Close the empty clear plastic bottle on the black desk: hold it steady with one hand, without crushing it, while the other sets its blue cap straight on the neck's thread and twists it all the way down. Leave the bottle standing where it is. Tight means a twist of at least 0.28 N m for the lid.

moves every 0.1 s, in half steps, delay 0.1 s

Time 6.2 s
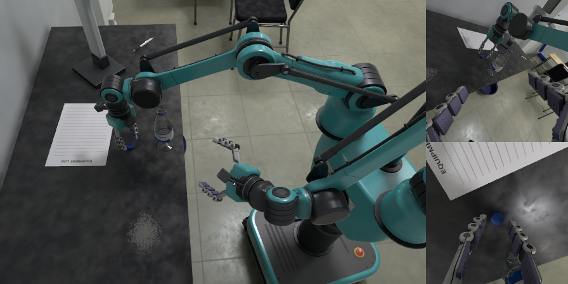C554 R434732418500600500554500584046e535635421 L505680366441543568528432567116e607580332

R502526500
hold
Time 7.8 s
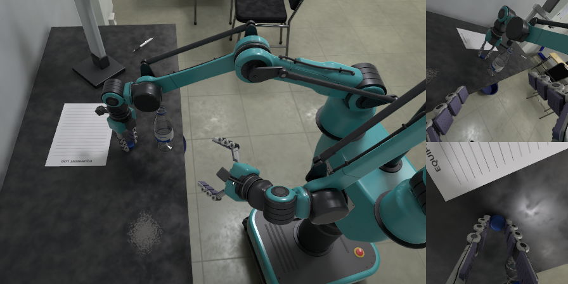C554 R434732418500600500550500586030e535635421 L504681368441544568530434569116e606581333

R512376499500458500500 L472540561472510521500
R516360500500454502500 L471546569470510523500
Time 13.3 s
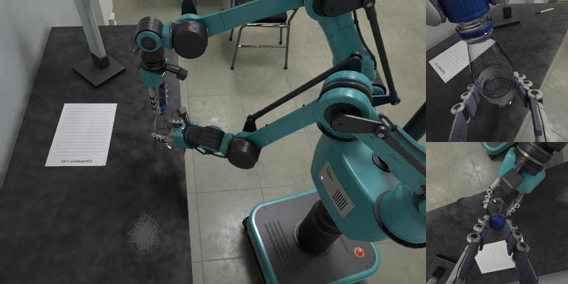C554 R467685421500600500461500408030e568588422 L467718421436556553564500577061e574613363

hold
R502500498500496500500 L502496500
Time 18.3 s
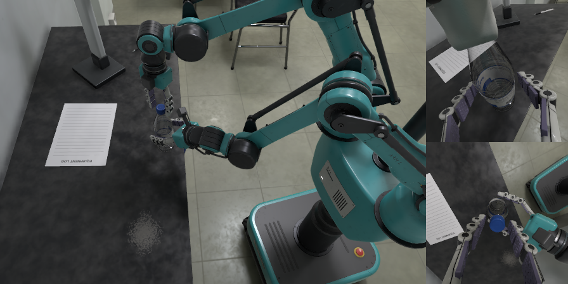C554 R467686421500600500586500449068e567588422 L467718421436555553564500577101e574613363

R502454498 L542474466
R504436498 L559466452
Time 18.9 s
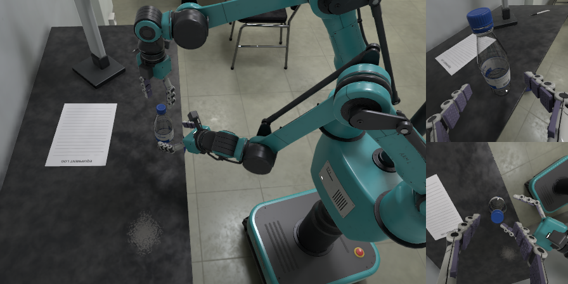C554 R467672421500600500586500449070e571586422 L481711409436555553564500577104e581602357

R502446498 L550472461
R502464500 L533482475
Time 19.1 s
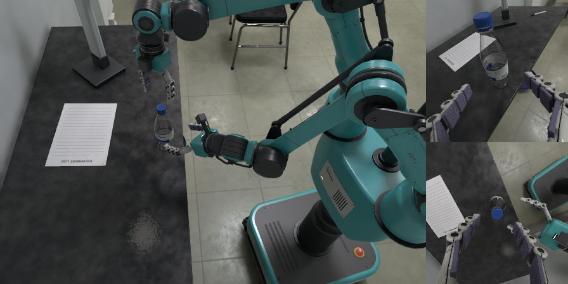C554 R467668421500600500586500449070e572585422 L484709406436555553564500577104e584599355

L520488486
hold
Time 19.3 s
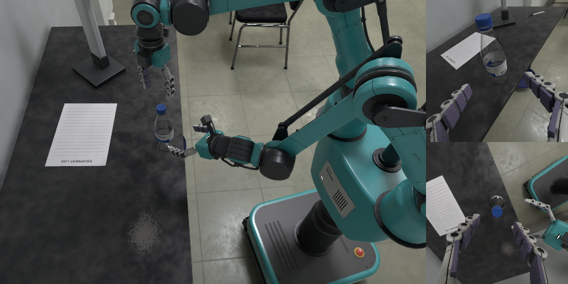C554 R467666421500600500586500449070e573585422 L486708405436555553564500577104e585597355

R502494498
L502496498
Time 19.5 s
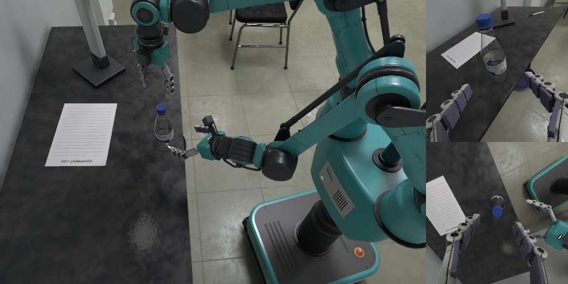C554 R467665421500600500586500449070e573585422 L487708404436555553564500577104e585597354

hold
hold
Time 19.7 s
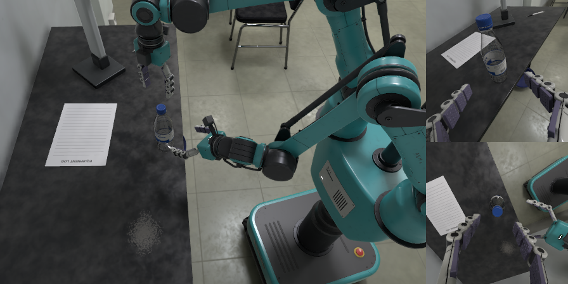C554 R467665421500600500586500449070e573585422 L487707404436555553564500577104e585597354

hold
hold
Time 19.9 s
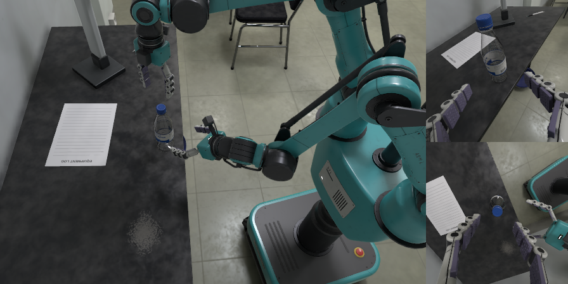C554 R467665421500600500586500449070e573585422 L487708404436555553564500577104e585597354

hold
hold
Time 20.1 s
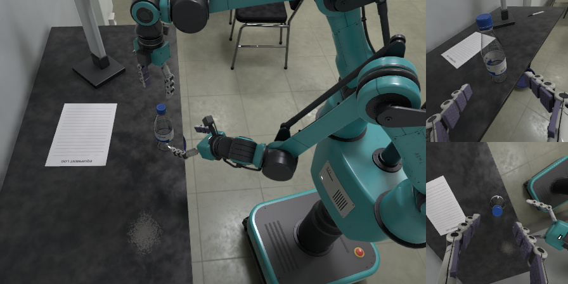C554 R467665421500600500586500449070e573585422 L487708404436555553564500577104e585597354

hold
hold
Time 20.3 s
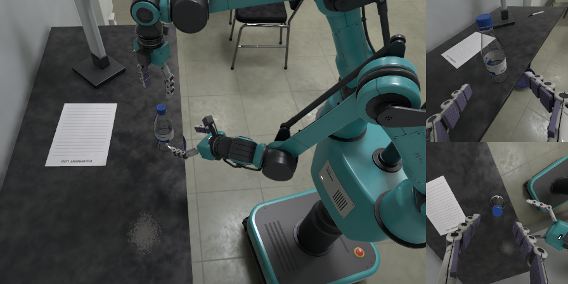C554 R467665421500600500586500449070e573585422 L487708404436555553564500577104e585597354

done
